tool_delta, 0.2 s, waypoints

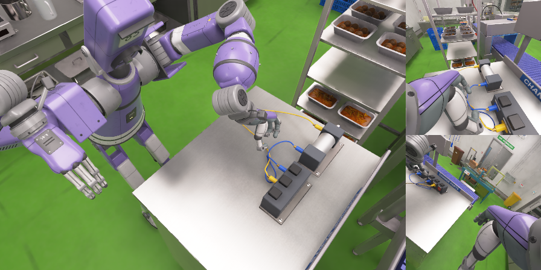R -284 535 292, 0 100 0, 79 0 -62, 96, tips 15 -12 123, 21 106 124, 4 106 125, -13 107 122. L 177 678 452, 26 87 -42, -62 -18 -76, 27, tips 16 -18 106, 16 -76 108, 7 -44 74, -10 -40 66. Base. Camera 1847, -3 81 58, 100 3 0

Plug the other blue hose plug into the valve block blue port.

R500500500 L496501485500499500501t500500500i500499500m500500500r500500500
